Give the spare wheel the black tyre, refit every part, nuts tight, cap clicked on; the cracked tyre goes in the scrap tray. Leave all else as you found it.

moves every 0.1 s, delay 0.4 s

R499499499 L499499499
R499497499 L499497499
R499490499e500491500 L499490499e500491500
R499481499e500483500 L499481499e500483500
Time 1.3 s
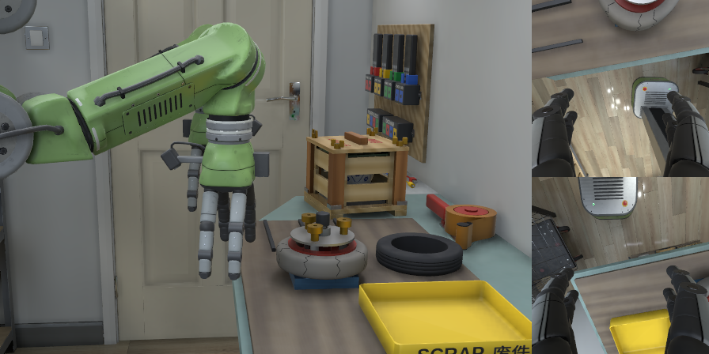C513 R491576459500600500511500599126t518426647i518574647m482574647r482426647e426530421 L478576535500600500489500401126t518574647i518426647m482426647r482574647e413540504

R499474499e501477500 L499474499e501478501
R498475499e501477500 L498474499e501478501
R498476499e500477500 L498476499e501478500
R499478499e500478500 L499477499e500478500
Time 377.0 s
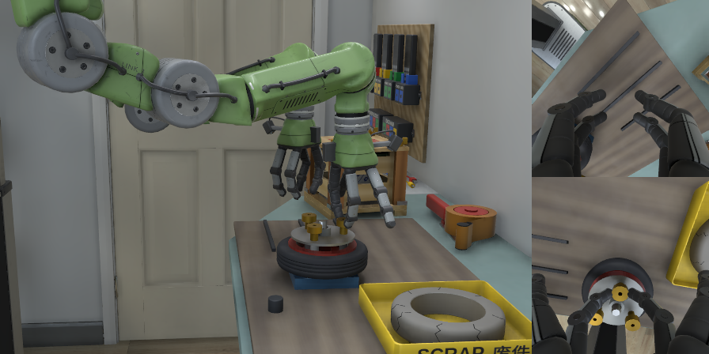C513 R542582525506600502518501402126t519398629i518603628m482518648r482481648e470526486 L520584580500600500564500577040t518528647i518472646m482472646r482528646e446540567

R492500495499561500500
R492500497499561500500
R491500498499561500500
R491500500500560500500
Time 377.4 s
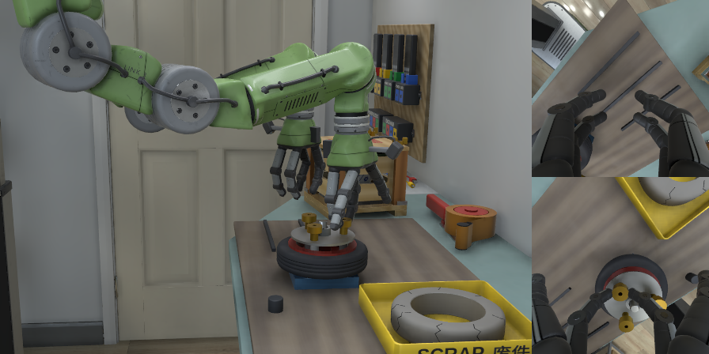C513 R540582521505600496436500423126t519398629i518603628m482518648r482481648e470528486 L520584580500600500564500577040t518528647i518472646m482472646r482528646e446540567

R491500502500560500500
R492500503500560501500
R493500505500561501500
R495500506500561501500
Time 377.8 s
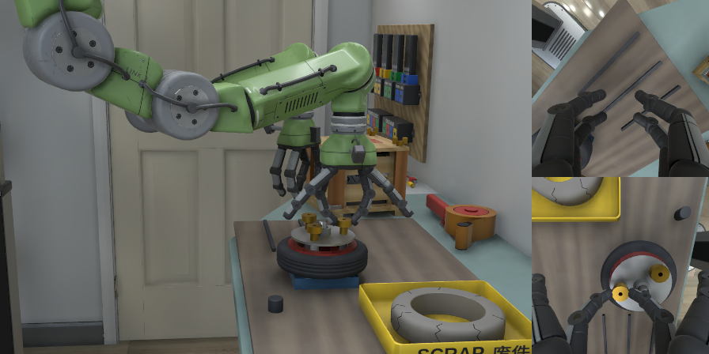C513 R537582519500600493400500499126t519398629i518603628m482518648r482481648e470530486 L520584580500600500564500577040t518528647i518472646m482472646r482528646e446540567

R496500507500561500500
R498500507500561500500
R499499508500561501500
R501499507500560501500
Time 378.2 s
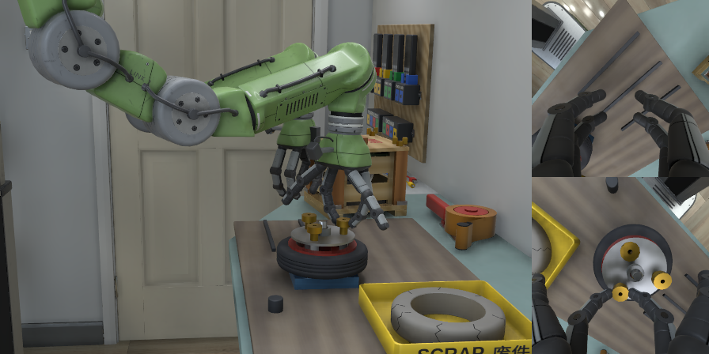C513 R534583521495600496435500576126t519398629i518603628m482518648r482481648e470532487 L520584580500600500564500577040t518528647i518472646m482472646r482528646e446540567

R503499507500561500500
R504499506500561500500
R504500505500561500500
R505499504501561500500
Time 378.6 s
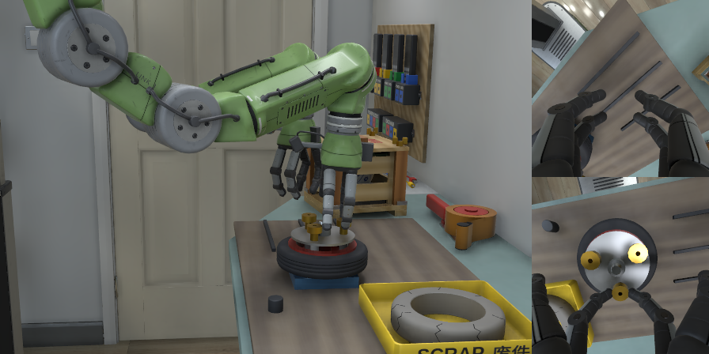C513 R533583525493600501516500599126t519398629i518603628m482518648r482481648e471535487 L520584580500600500564500577040t518528647i518472646m482472646r482528646e446540567

R506499502500557500500
R504499500500537500500
R500499500500515500500
hold
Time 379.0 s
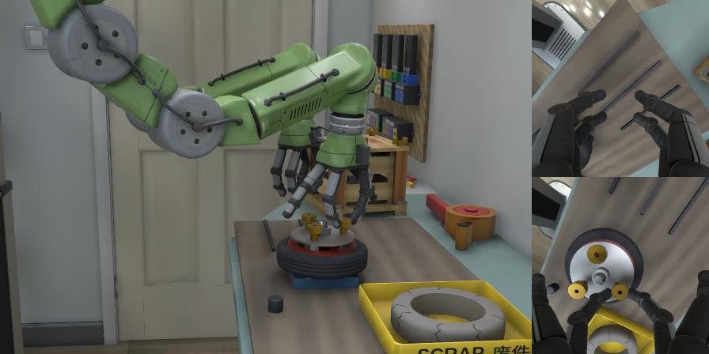C513 R535583527496600506586500552126t519398629i518603628m482517648r482480649e471537487 L520584580500600500564500577040t518528647i518472646m482472646r482528646e446540567

hold
Rm500506500r500496500
Rm500507500r500493500
Rm500507500r500492500
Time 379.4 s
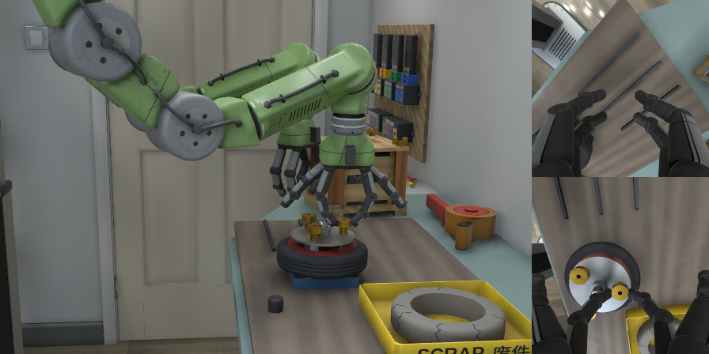C513 R537583528500600507600500500126t519398629i518603628m482518648r482480649e472537487 L520584580500600500564500577040t518528647i518472646m482472646r482528646e446540567

Rm500505500r500491500
R499500499m500501500r500491501
Rm500498500r500491502
Rr500494502
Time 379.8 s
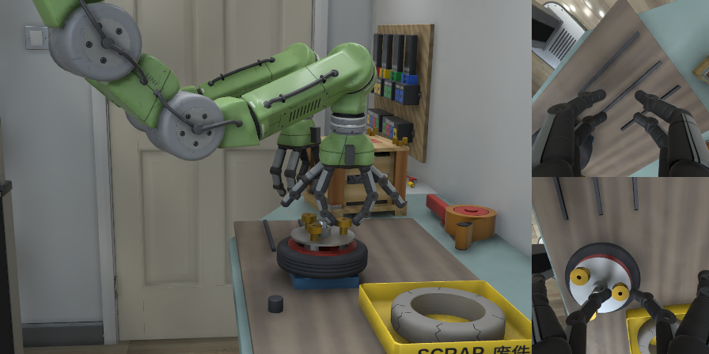C513 R537582528500600507600500500126t519398629i518603628m482522648r482478648e472537487 L520584580500600500564500577040t518528647i518472646m482472646r482528646e446540567

Rr500497502
Rr500499502
Rr500500502
hold
hold
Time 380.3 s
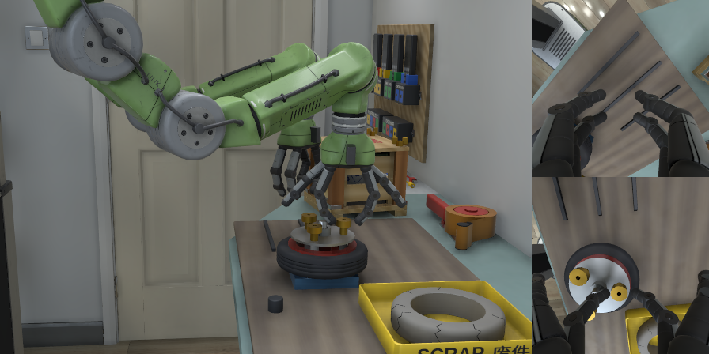C513 R538582528500600507600500500126t519398629i518603628m482523648r482476648e472537487 L520584580500600500564500577040t518528647i518472646m482472646r482528646e446540567

R499493499t500521514i500496503m500506499r500493497
R498485498501498499500t500537518i500489507
R497480493500490499500t500536513i500486508
R494482487499479500500t500523505i500488508
R491490480497464499500t500515501i500489508
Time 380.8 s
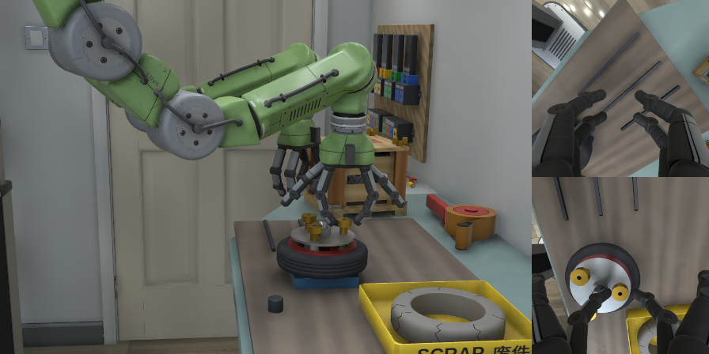C513 R537582528500600507600501500126t519398629i518603628m482523648r482479650e472537487 L520584580500600500564500577040t518528647i518472646m482472646r482528646e446540567

R487499474496453499500t500513500i500488508
R485503472496447498500t500512500i500486508
R484503473497445497500t500511500i500486506
R482504474497445496500t500510500i500488503
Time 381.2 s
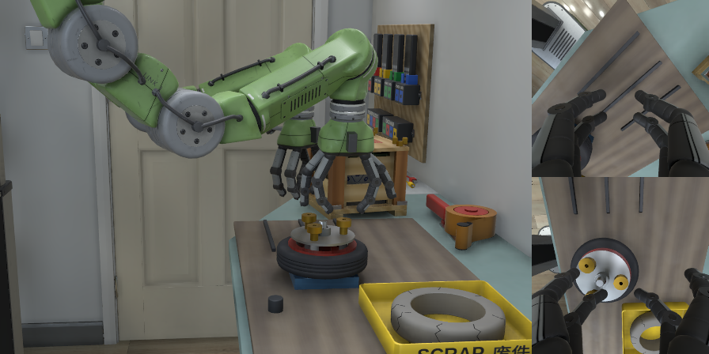C513 R536576526499600506599500514126t519437647i518590636m482529647r482472647e472536487 L520584580500600500564500577040t518528647i518472646m482472646r482528646e446540567

R481504475497445496500t500509500i500490501
R479504476498445496500t500507500i500489500
R478503476499446496500t500510500i500488500
R476504475500446496500t500510500i500488500
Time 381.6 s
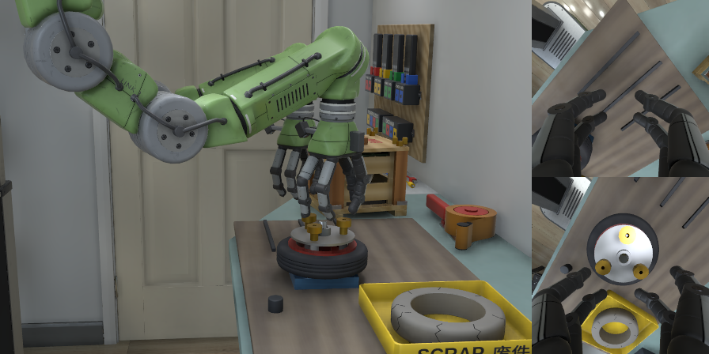C513 R531576515500600501565499576106t519453647i518575645m482529647r482471647e465538482 L520584580500600500564500577040t518528647i518472646m482472646r482528646e446540567

R475505474501445496500t500505500i500488500
R474511474502445497500t500503500i500488500
R474519474502448497500i500488500
R478533479502458498500i500488500
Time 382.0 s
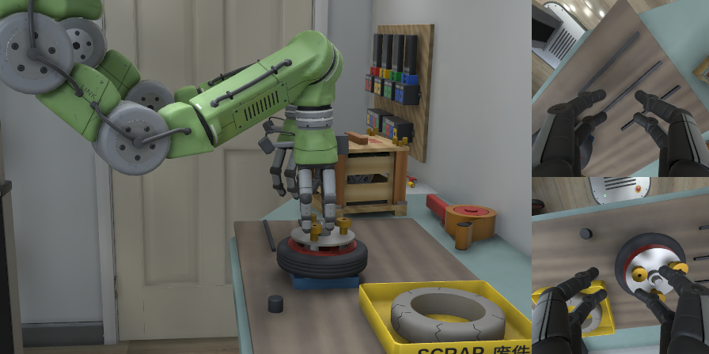C513 R523578505506600501493500600080t519464647i518560647m482529647r482471647e452540474 L520584580500600500564500577040t518528647i518472646m482472646r482528646e446539567

R485543485502471498500i500488500
R491542492501485499500i500488500
R496530497t500503499i500498500m500496499r500503499
R499515500t500501500i500494500m500500499r500499500
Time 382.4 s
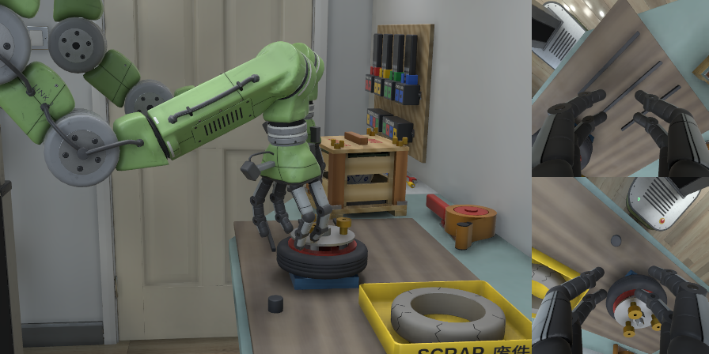C513 R512583495508599509425500566059t519470647i518546647m482529647r482471647e437543466 L520584580500600500564500577040t518528647i518472646m482472646r482528646e446539567

R499505500500500500500m500501500r500499500
Rt500499500
hold
hold
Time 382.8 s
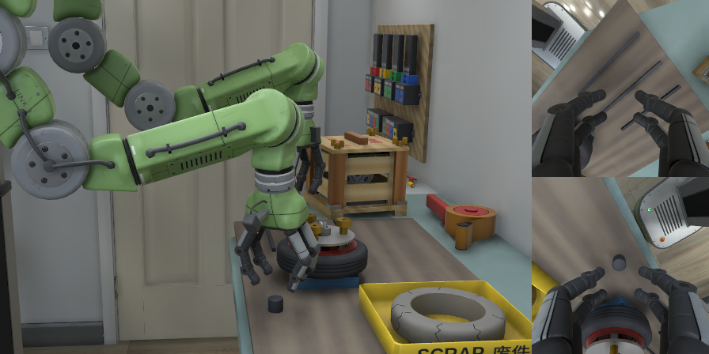C513 R508598491506599513410500544046t519471647i518533647m482528647r482472647e430546464 L520584580500600500564500577040t518528647i518472646m482472646r482528646e446539567

hold
R500504500t500505500i500495500m500495500r500505500
R501509500
R500510500t500505500i500495500m500495500r500505500
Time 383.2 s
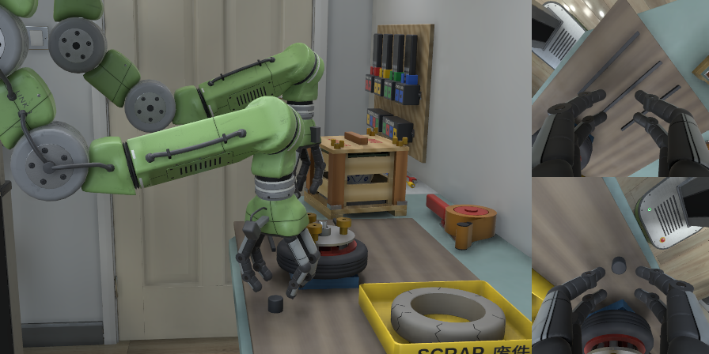C513 R508600491506599513410500543042t519471647i518529647m482529647r482471647e430546464 L520584580500600500564500577040t518528647i518472646m482472646r482528646e446539567

R500508500t500505500i500495500m500495500r500505500
R499507499t500505500i500495500m500495500r500505500
R499505499t500505500i500495500m500495500r500505500
Rt500505500i500495500m500495500r500505500
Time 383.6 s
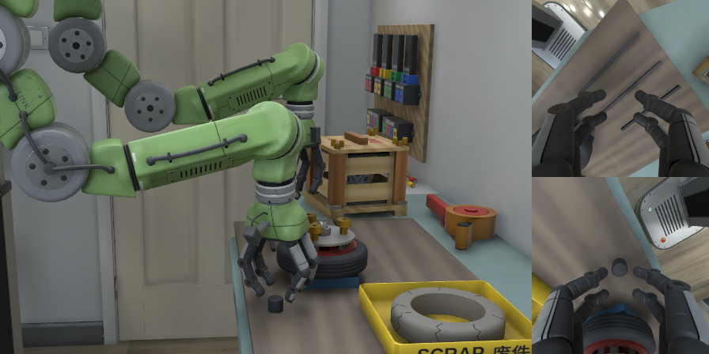C513 R509602491506599513410500544033t519476647i518525647m482525647r482475646e430547464 L520584580500600500564500577040t518528647i518472646m482472646r482528646e446539567

R499500500t500505500i500495500m500495500r500505500
Rt500499500i500499500m500495500r500505500
Rm500495500r500505500
Ri500500499m500495500r500505500
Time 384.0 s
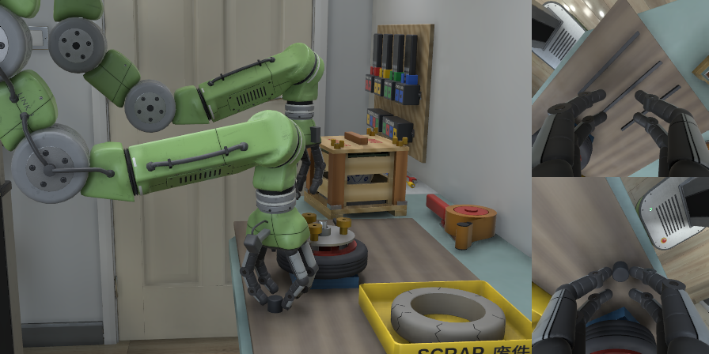C513 R509605491506599513410500544022t519482647i518520647m482519647r482481647e430547464 L520584580500600500564500577040t518528647i518472646m482472646r482528646e446539567

Rm500495500r500505500
Rt500501500m500495500r500505500
Rm500495500r500505500
Rm500495500r500505500
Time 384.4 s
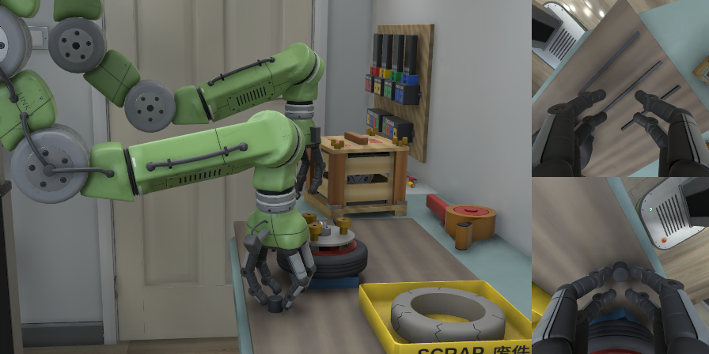C513 R509605491506599513410500544022t519481647i518519647m482514647r482487647e430547464 L520584580500600500564500577040t518528647i518472646m482472646r482528646e446539567

Rt500510496i500487495m500488494r500512494
Rt500528485i500461478m500464474r500536474
Rt500541471i500446455m500451449r500549449
R499499500t500544466i500444447m500449441r500551441
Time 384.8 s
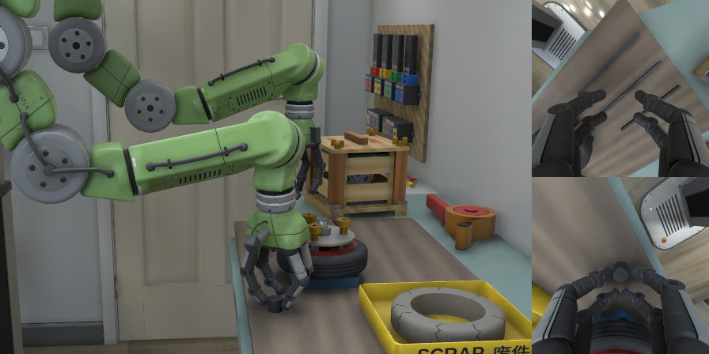C513 R509605491506599513410500544022t519482647i518520647m482508647r482492647e430547464 L520584580500600500564500577040t518528647i518472646m482472646r482528646e446539567

R499494500i500444448m500450443r500550443
R499487500t500542468m500450444r500550444
R499476499
R499466500
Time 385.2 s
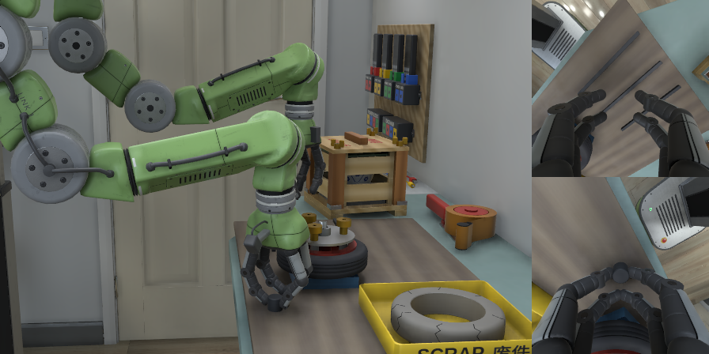C513 R509605491506599513410500544016t519485645i518517645m482504644r482496644e430547464 L520584580500600500564500577040t518528647i518472646m482472646r482528646e446539567

R502454504
R506449511
R514454524
R521465537
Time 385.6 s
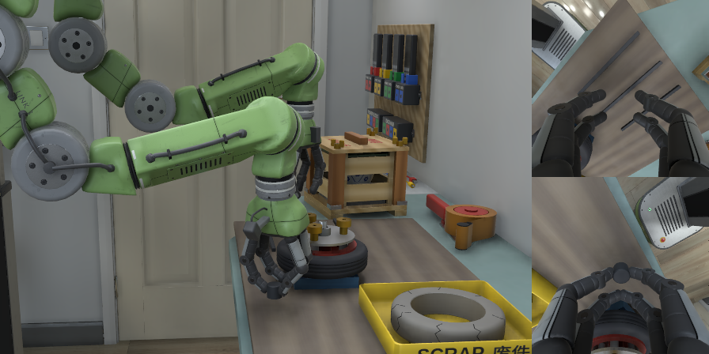C513 R509598491506599513410500544015t519486644i518517645m482504644r482496644e430546464 L520584580500600500564500577040t518528647i518472646m482472646r482528646e446539567

R526481546
R528492550
R529498550
R527499547
